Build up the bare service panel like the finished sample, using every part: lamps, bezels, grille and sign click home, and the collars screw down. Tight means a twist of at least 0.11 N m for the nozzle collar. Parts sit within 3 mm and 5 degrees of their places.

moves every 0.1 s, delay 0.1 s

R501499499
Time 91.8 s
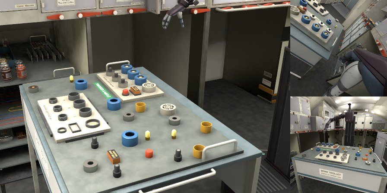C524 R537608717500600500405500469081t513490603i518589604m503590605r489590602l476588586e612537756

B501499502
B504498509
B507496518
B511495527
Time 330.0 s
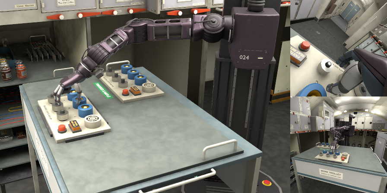C524 R430638547487599495407486466053t513506604i520572605m505572606r492534555l482533549e491589616

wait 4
Rt504502501i500503500
Rt524515499i501513498m500509501r500499506l500500501
Rt542535489i502533489m500528498r499506527l500499512
Rt541553474i502540481m499545488r495539544l494518534
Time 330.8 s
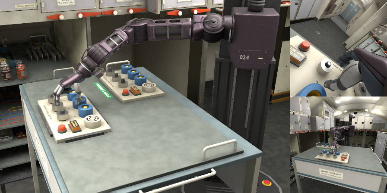C524 R429638547487599495407486466053t528514605i521580604m505578607r492533560l482533550e491589616

Rt517561463i501532480m499541484r494577527l486555531
Rt493550467i500515488m499525486r495576501l483565510
Rt486528481i500506494m499511491
Rt491509495i499499501m499502497
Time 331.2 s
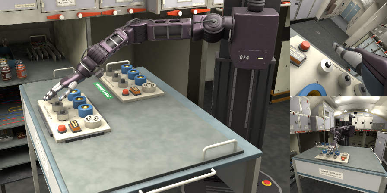C524 R429638547487599495407486466027t556581565i522618584m504624591r485609593l467589583e491589616

Rt496495505i495482515m499482511r500496503l500504497
Rt494482511i492454524m499443514r502464514l502487508
Rt485471510i494432518m501419487r505428498l510450507
Rt475463501i498442506m502435464r506429467l514437483
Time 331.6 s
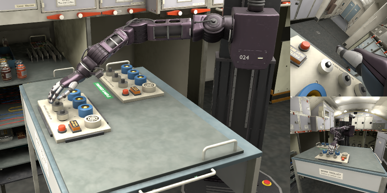C524 R429638547487599495407486466000t546574572i515588604m503585605r487592599l467589582e491589616

Rt477469496m502469464r504457459l511454468
Rt485481495l507484469
Ri500495499m500498494l503498488
Rt497498497m500500496r500500495l501500495
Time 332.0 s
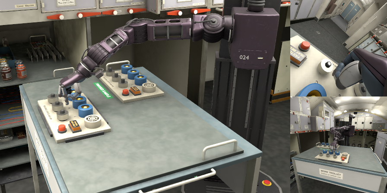C524 R429638547487599495407486466000t522539571i515543606m505536566r492533561l481533554e491589616

R501503501t499499499r500500496l501500497
R501510501t499499499r500501497
R500517501t499499499m500500499l500500499
R501520500t498499498
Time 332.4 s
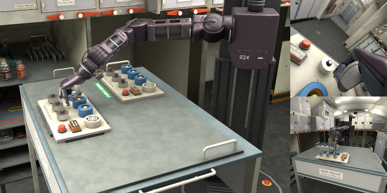C524 R429641547487599495407486466000t520538569i515540605m505537563r492534556l482532550e491589616

R503516492
R507509480
R504502471
R497500470i500501500e504515467
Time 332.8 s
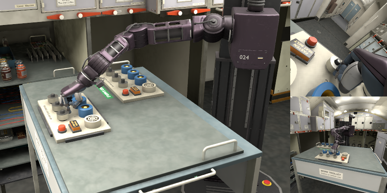C524 R431646543487599495407486466000t518537567i515536603m505536562r492534556l481532550e492593612

R486500477i499503501
R478500488i499505502
R476500503i499507503
R479500516i498508503
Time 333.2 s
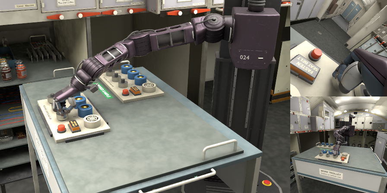C524 R425646534488599495407487466000t518537567i516534602m505536562r492534556l481532550e494598600

R487499527i498508503
R499500532i499505502
R512501529i500499500
R523502516i500496499
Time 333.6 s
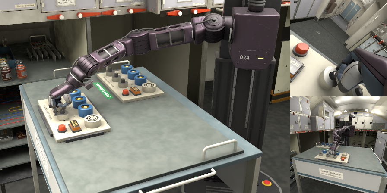C524 R421646543487599495407486467000t518538567i513549607m505536562r492534556l481532550e493597603

R527500499
R525499484i501494498
R516500474i501493498
R505500464i501496499
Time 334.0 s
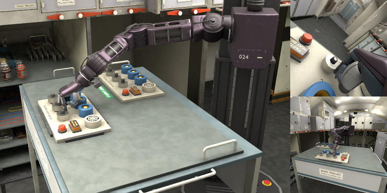C524 R429646545486599496406486468000t518537567i515539604m505536562r492534556l481532550e492594612

R489499472i500501500
R477500487
R476500502500500500500i499504501
R479499516i498509504
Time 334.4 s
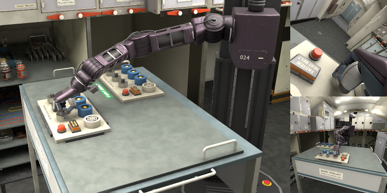C524 R425647534488599495407487466000t518537567i516533601m505536562r492534556l481532550e494599600

R487499526i498509504
R499500532i499505501
R511501529i500496499
R520501524t497499501
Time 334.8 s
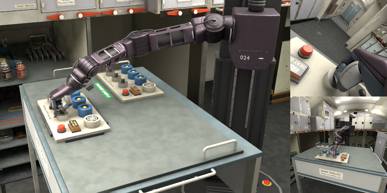C524 R422646540487599495407486466000t520538567i513553607m505536562r492534556l481532550e493598601

R527501504i502489497
R527500485i502489497
R516500475
R505501466i501496499
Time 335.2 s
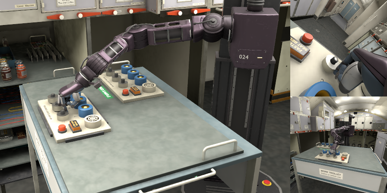C524 R429647545487599496407486467000t518537568i515537603m505536562r492534556l481532550e492594612

R489500474i499502501
R479500487i499504501
R476500502i499505502
R479500515i499506502
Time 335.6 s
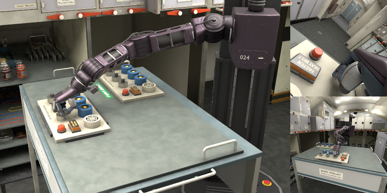C524 R425647534488599495407487466000t518537568i516533601m505536562r492534556l481532550e494600599

R487499526i498509503
R498500533
R511500530i500499499
R519501525t498498501i501493498
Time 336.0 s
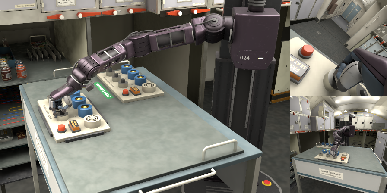C524 R422647539487599495407486466000t520538567i513553607m505536562r492534556l481532550e493599601

R521501513t498500500i502486497
R517500501i502487497
Ri502487496
R505500497i502489496
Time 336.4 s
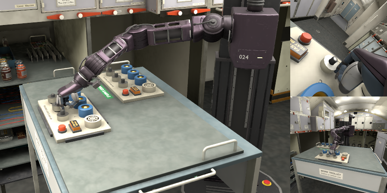C524 R427647547486599496407486467000t517537568i513546606m505536562r492534556l481532550e492594612

Ri502489496
Ri502488496
Ri502487495
R505500497i502488495
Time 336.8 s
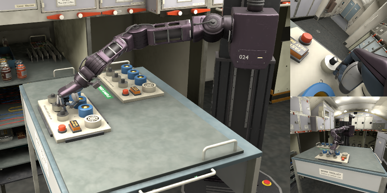C524 R427647546487599496407486467000t517537568i515538604m505536562r492534556l481532550e492594612

R505498503i500498499
R506495510i499503502
R504486512i499504502
R500478511i499504502
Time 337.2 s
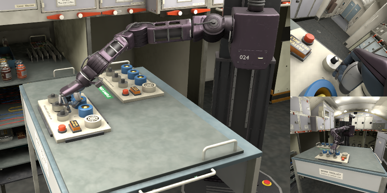C524 R429646547487599495407486466000t517537568i515536603m505536562r492534556l481532550e492592614

R493476519
R486480531
R482492540
R482503540
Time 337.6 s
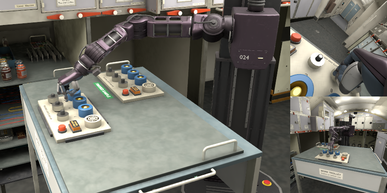C524 R425638557487599495407486466000t517537567i515538604m505536562r492534556l481532550e491585620

R489517525
R497524508
R504520488
R506508474
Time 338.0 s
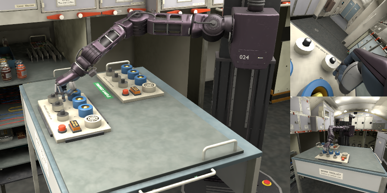C524 R421645565487599495407486466000t517537567i515538604m505536562r492534556l481532550e492582623

R501501469
R493499473i500502501
R482500482
R475500494i499505502
